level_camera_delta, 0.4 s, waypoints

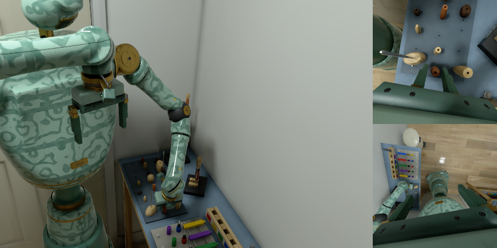R -176 435 671, 0 100 0, -74 1 -67, 110. L -15 1028 1011, -13 92 36, 94 0 34, 33. Base. Camera 1080, 4 51 86, 100 -7 0

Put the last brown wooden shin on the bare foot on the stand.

R500500500500500501500 L500500500500500500467 B500500500
